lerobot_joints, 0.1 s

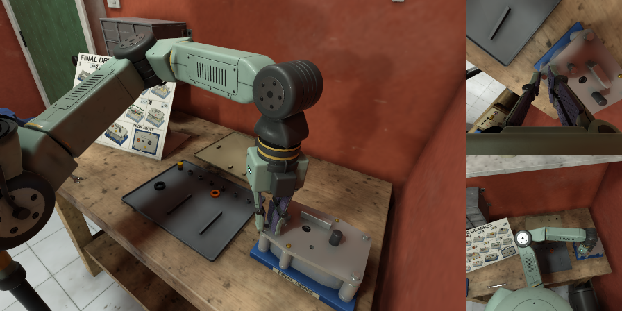R joints -44 111 78 116 66 90 -148, 617 -135 96, 0 -1 -100, 96 -30 0, 14. Torso joints 616. Base. Camera 410 -372 432, 40 74 -54, 89 -46 4
{"j1.pos": -43.7, "j2.pos": 111.1, "j3.pos": 78.0, "j4.pos": 116.0, "j5.pos": 65.8, "j6.pos": 90.5, "j7.pos": -147.5, "grip.pos": 11, "t1.pos": 615.9, "forward.pos": 0.0, "left.pos": 0.0, "turn_left.pos": 0.0}

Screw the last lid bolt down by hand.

{"j1.pos": -43.6, "j2.pos": 111.0, "j3.pos": 78.0, "j4.pos": 116.0, "j5.pos": 65.8, "j6.pos": 90.5, "j7.pos": -147.2, "grip.pos": 0, "t1.pos": 615.9, "forward.pos": -0.1, "left.pos": 0.0, "turn_left.pos": 0.0}
